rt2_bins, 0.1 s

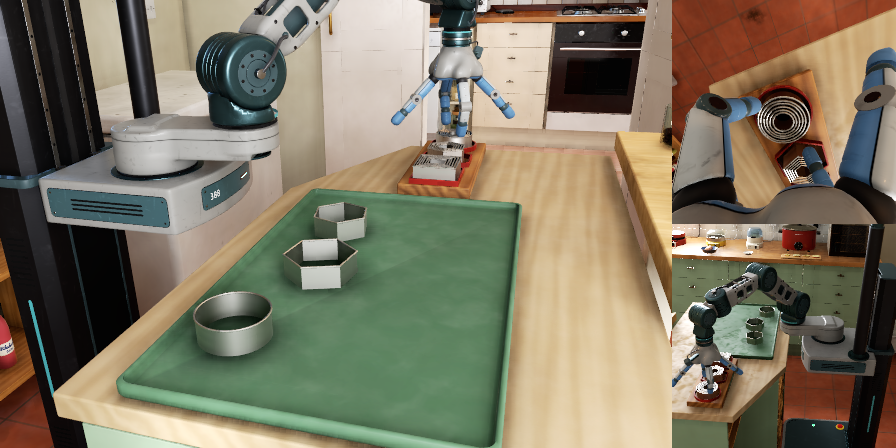R 517 412 79, 0 -1 -100, 41 -91 1, 86, tips 0 -53 157, 122 0 140, 0 52 158, -123 0 139. Base. Camera 673 -891 383, -29 88 -38, 95 30 -3

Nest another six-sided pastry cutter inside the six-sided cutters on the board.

0 124 111 129 128 128 131 117 128 128 128 128 128 128 128 128 128 128 128 128 128 128 128
